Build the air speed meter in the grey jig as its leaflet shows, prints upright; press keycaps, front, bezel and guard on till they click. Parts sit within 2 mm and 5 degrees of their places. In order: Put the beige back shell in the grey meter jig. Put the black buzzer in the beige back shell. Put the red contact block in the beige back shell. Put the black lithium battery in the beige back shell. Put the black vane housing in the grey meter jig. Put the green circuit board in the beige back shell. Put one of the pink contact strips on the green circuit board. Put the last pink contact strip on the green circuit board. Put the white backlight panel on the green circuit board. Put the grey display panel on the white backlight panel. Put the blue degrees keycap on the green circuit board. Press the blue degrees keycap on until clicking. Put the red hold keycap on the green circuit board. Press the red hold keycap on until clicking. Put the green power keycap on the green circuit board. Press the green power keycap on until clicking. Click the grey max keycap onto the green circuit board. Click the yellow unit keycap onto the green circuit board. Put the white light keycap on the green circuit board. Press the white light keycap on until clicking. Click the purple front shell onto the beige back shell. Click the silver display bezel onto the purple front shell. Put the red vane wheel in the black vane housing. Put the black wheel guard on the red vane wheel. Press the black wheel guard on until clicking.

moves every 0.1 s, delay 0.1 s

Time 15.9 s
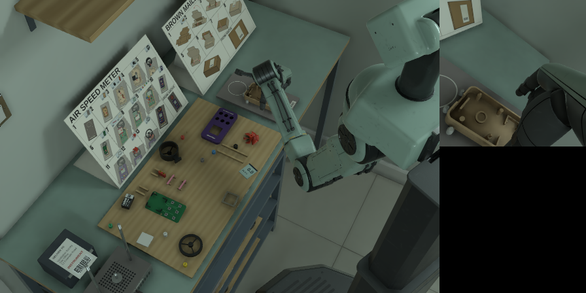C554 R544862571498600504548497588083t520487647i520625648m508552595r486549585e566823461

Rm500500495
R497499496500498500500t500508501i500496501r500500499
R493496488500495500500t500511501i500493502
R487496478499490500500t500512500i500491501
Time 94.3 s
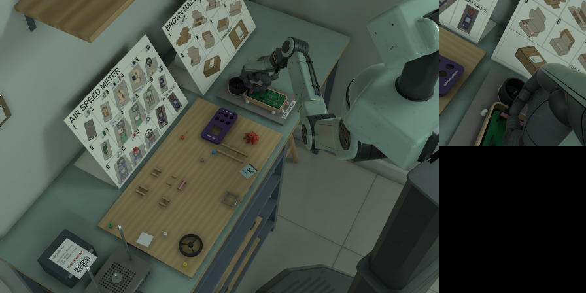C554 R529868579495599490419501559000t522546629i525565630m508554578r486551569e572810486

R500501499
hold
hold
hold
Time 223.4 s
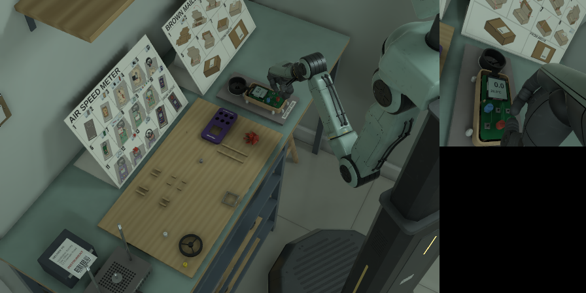C554 R552863571499600499449501586000t523542629i525567631m508553580r487550572e604843478

hold
R499501500
hold
hold
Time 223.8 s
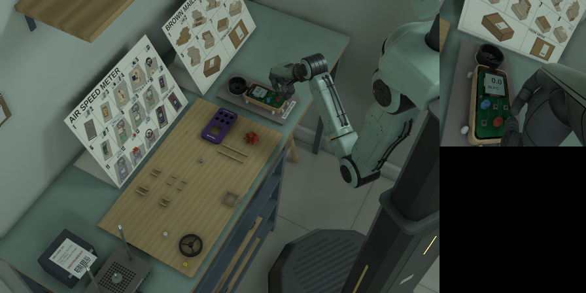C554 R552865572500600499450501586000t523542629i525567631m508553580r487550572e604843478

R500502500501500499500
R500504500501500498500
R500504499
R501502500500501499500
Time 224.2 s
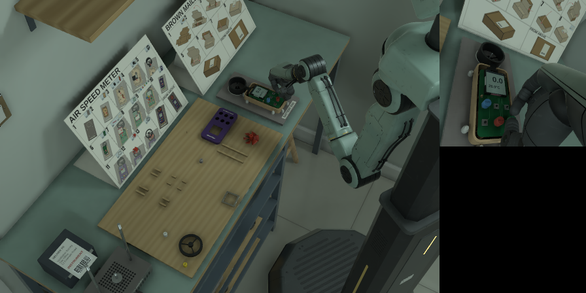C554 R552866572502600500450501586000t523542629i525567631m508553580r487550572e604843477

R501502500
R500502500500500500500
hold
hold
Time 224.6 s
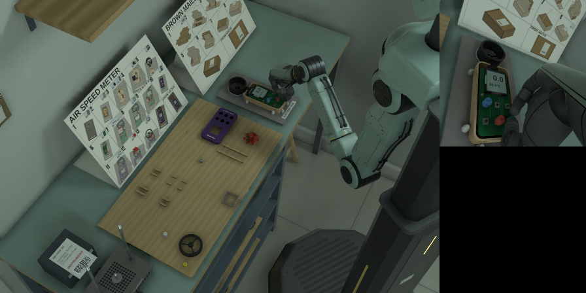C554 R552867572502600500450501587000t522542629i525567631m508553580r487550572e604843477

Rt501502499i500498499
Rt499500500i500499500
Rt500499500i500501500
hold
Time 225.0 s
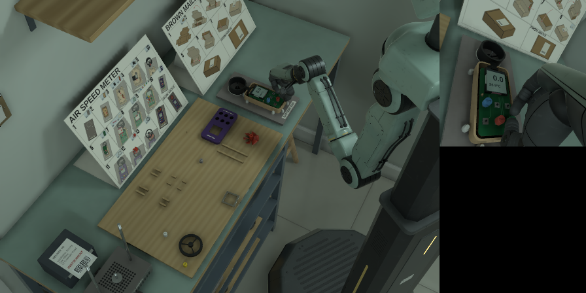C554 R552867572502600500450501587000t523542629i525567631m508553580r487550572e604843477

Rt500498500i500502500
Rt500498500i500504500m500500502r500500501
Rt500497500i499505500m500499505r500499504
Rt500499500m500500507r500499506
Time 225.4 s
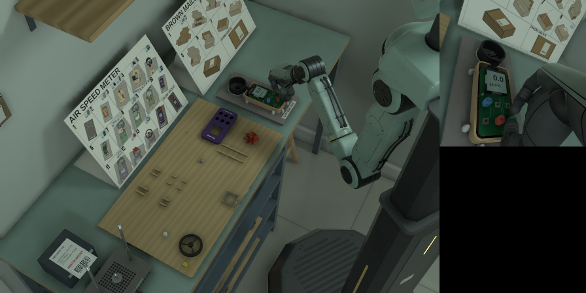C554 R552867572502600500450501587003t522539629i525571631m508553581r487550572e604844477

Rm500500506r500499506
hold
R500498500t500501499m500500502
R501496500
